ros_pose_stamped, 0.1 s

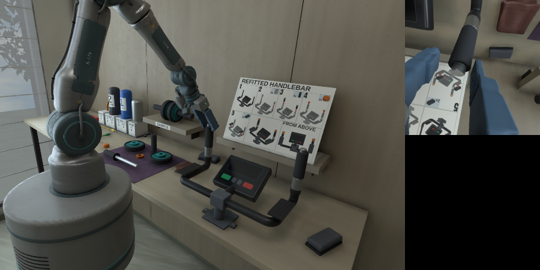R 479 -279 276, 42 -28 -86, 54 84 -1, 52. Base. Camera -511 -549 579, 91 26 -32, 29 -96 4
pose: {position: {x: 0.4793, y: -0.2794, z: 0.2759}, orientation: {x: 0.272, y: 0.925, z: -0.077, w: 0.252}}
gripper: {position: 0.0522}
base: {forward: 0.0000, left: 0.0000, turn_left: 0.000}

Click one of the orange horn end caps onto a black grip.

pose: {position: {x: 0.4709, y: -0.2550, z: 0.3119}, orientation: {x: 0.241, y: 0.936, z: -0.073, w: 0.246}}
base: {forward: -0.0001, left: 0.0000, turn_left: 0.000}
